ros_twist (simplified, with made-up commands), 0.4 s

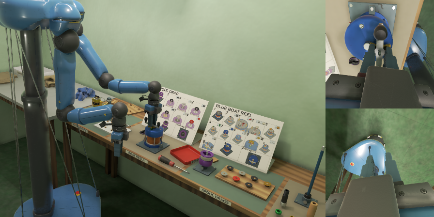R 318 -378 129, 0 0 -100, -35 -94 0, 24. L 533 -111 158, 0 0 -100, -84 -54 0, 21. Base. Camera 210 -1619 862, 23 90 -36, 97 -21 8

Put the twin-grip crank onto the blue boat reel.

right_twist: {linear: {x: 0.000, y: 0.000, z: 0.000}, angular: {x: 0.00, y: 0.00, z: 0.00}}
right_gripper: {position: 0.024}
left_twist: {linear: {x: 0.001, y: -0.001, z: 0.000}, angular: {x: 0.00, y: 0.00, z: 0.00}}
left_gripper: {position: 0.036}
cmd_vel: {linear: {x: 0.000, y: 0.000}, angular: {z: 0.000}}
